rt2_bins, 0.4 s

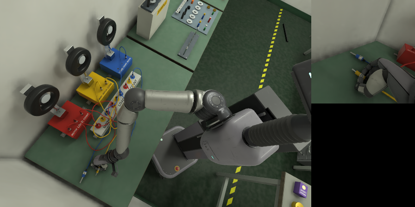R 578 -164 -2, 35 40 -85, 75 -66 0, 2, tips 15 28 90, 15 50 91, 5 36 62, -9 34 56. Base. Camera 428 -128 891, -31 -24 -92, -86 48 17

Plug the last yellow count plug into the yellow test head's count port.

0 128 128 128 128 128 128 255 128 131 127 129 124 126 128 128 126 128 128 126 128 128 128
